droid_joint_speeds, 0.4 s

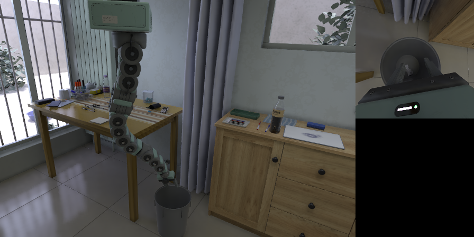R joints 76 -5 -6 17 4 -9 109, 307 -229 368, 29 -36 -88, -29 -92 28, 61. Torso joints 203. Base. Camera -974 -135 1333, 94 -8 -34, -8 -100 4

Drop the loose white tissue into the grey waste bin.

[-0.01, -0.10, -0.10, 0.18, -0.18, -0.14, -0.03, 0.45, 0.000, 0.000, 0.000, 0.000]
